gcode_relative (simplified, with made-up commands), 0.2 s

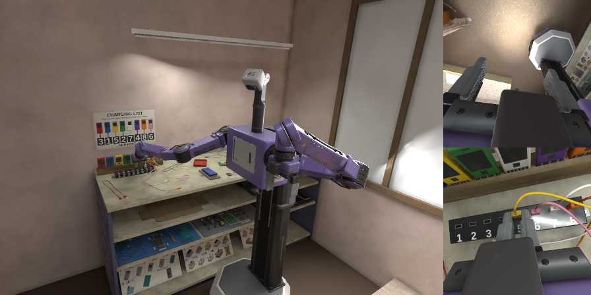R 506 -711 70, 3 -65 -76, -100 -1 -3, 15. L 308 463 349, 0 0 -100, 0 -100 0, 94. Base. Camera 892 1039 753, -49 -81 -30, -86 51 4

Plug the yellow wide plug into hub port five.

T1 G91 G1 X0.3 Y-0.5 Z-1.2 A0.1 B0.3 C0.0 S0.0
